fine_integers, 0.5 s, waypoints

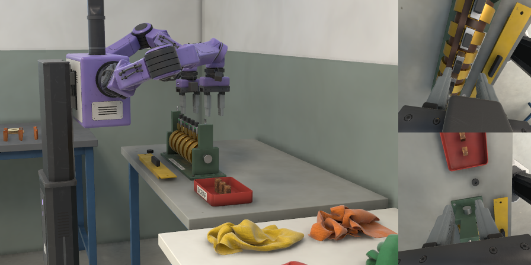R 388 -304 1081, 0 0 -100, -100 7 0, 36. L 403 -20 1052, 0 0 -100, -100 -8 0, 44. Base. Camera -384 -2103 1356, 36 92 -17, 93 -37 0
38771,-30386,108126,-21446,22947,-5,3576,40323,-1981,105172,-23057,21318,-68,4361,0,0,0

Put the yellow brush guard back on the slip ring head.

33487,-15436,105599,-21456,22957,-30,3718,36350,18342,105250,-27990,14269,81,4361,-1,0,0
